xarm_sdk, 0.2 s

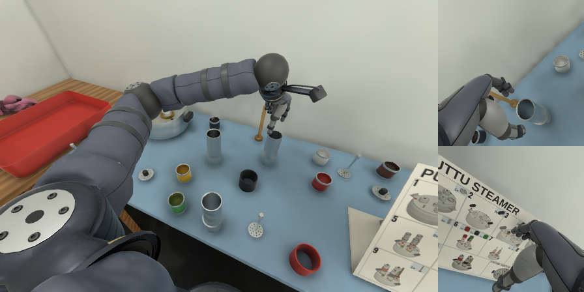R 451 -401 239, 0 0 -100, 100 0 0, 96, tips 15 -12 123, 21 106 124, 4 106 125, -13 107 122, -28 104 102. L 590 157 183, 0 0 -100, -100 0 0, 66, tips 15 -6 124, 24 -87 126, 7 -87 125, -10 -40 66, -22 -39 60. Base. Head 35 45. Camera 117 46 534, 58 41 -71, 57 -82 0
right.set_servo_cartesian([451.1, -401.3, 238.8, -180.0, 0.0, 90.0])
right.set_gripper_position(850)
right.move_thumb(15.0, -12.0, 123.1)
right.move_index(21.1, 105.6, 124.2)
right.move_middle(4.0, 106.3, 125.3)
right.move_ring(-12.5, 106.7, 121.6)
right.move_little(-28.1, 104.4, 102.2)
left.set_servo_cartesian([590.3, 157.2, 183.4, 180.0, 0.2, -90.1])
left.set_gripper_position(589)
left.move_thumb(15.0, -5.8, 124.5)
left.move_index(23.8, -87.2, 125.7)
left.move_middle(6.8, -87.3, 125.3)
left.move_ring(-9.9, -40.1, 66.1)
left.move_little(-21.7, -38.7, 59.7)
base.move(0.0, 0.0, 0.0)
head.move(35.0, 45.1)

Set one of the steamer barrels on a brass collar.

right.set_servo_cartesian([450.6, -400.5, 239.2, -180.0, 0.0, 90.0])
right.move_thumb(14.9, -12.0, 123.1)
left.set_servo_cartesian([591.8, 148.2, 175.2, 180.1, 0.2, -89.9])
left.move_thumb(15.1, -6.1, 124.5)
left.move_index(23.7, -88.1, 125.6)
left.move_middle(6.8, -87.5, 125.3)
left.move_ring(-9.9, -40.1, 65.5)
left.move_little(-21.5, -38.6, 59.7)
